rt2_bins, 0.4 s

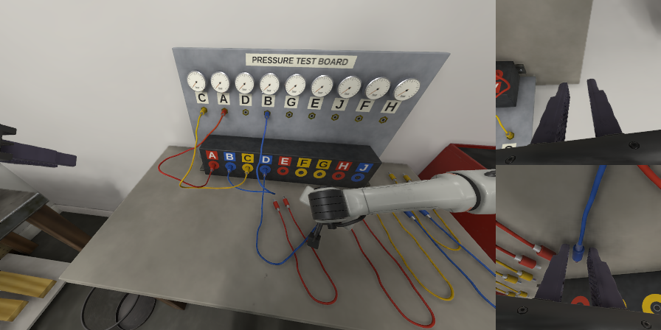R 446 -288 17, 46 -45 -77, 71 71 0, 26. L 442 370 264, 64 -1 -77, 0 100 0, 26. Base. Head -4 42. Camera 153 -5 488, 74 -5 -67, -7 -100 0

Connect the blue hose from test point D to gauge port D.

0 128 128 128 127 127 128 254 128 128 128 128 128 128 203 128 128 128 128 128
